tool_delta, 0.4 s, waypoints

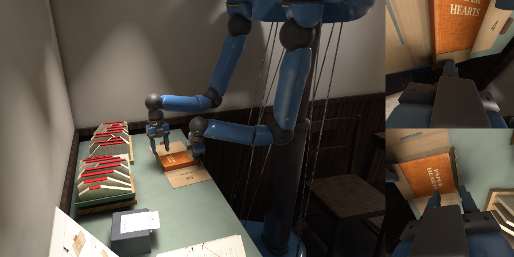R -153 611 1138, 8 100 -5, -92 5 -38, 50. L 4 636 1139, -7 85 52, -26 -52 81, 0. Base. Camera 680, 0 41 91, 100 1 0

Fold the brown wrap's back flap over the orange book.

R499498501499500500499 L500497508501500499501 B500500500
